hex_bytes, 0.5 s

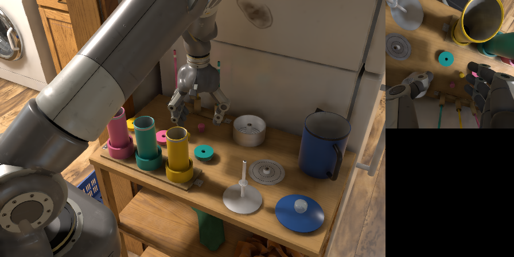R -3 685 910, -1 100 -1, -98 -1 22, 76, tips 0 -51 176, 30 49 178, 0 49 178, -30 48 178. Base. Camera 823, -2 62 78, 100 3 0

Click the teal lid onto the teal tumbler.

8B976CBB78097F281B806800800800800800800800800800800800800800800800
